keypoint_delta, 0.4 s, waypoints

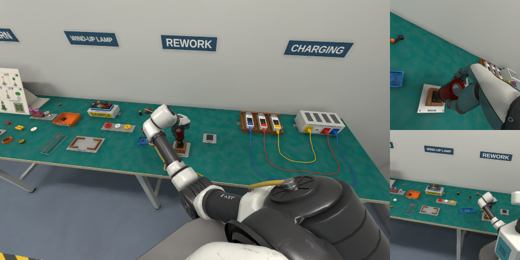R -80 601 539, -1 100 0, 47 1 88, 43, tips 15 17 125, 24 74 126, 6 75 125, -10 42 56, -22 41 51. Base. Head -34 47. Camera 758, 0 74 67, 100 0 0

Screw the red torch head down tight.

R500500500486501544520500455t503530492i498485497m500485495r499500500l500500500 B500500500
